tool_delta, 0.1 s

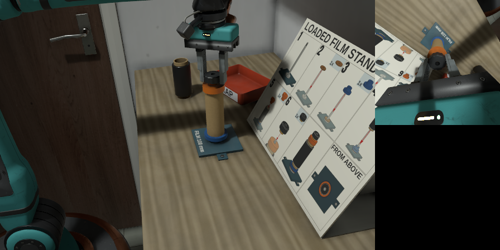R 31 351 769, 0 100 0, -90 0 44, 38. Camera 1391, -4 53 85, 100 8 0

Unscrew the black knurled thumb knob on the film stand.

R501500500500500428484
